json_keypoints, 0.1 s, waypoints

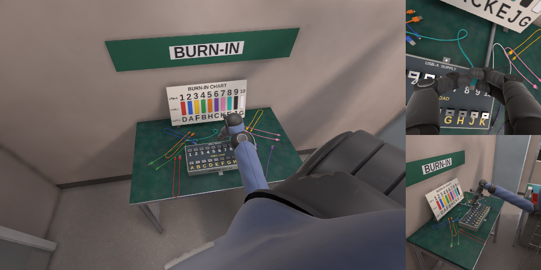R 589 -567 119, 31 -29 -91, -28 -94 20, 0, tips 0 -14 159, 15 -1 158, -15 15 162. Base. Head -35 50. Camera 116 -49 952, 52 -37 -77, -57 -82 0
{"arm": {"points": [552.3, -531.8, 228.2, 592.1, -557.2, 117.4, 586.4, -575.9, 121.4], "thumb": [0.0, -13.9, 158.9], "index": [15.2, -1.3, 157.7], "middle": [-15.2, 15.2, 161.9]}, "base": [0.0, 0.0, 0.000], "head": [-0.610, 0.874]}

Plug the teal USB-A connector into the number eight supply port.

{"arm": {"points": [525.0, -517.7, 215.2, 591.4, -558.2, 123.2, 584.1, -576.2, 128.1], "thumb": [0.0, -6.3, 154.5], "index": [15.2, -3.3, 156.6], "middle": [-15.2, 5.3, 156.9]}, "base": [-0.1, 0.2, -0.001], "head": [-0.607, 0.873]}
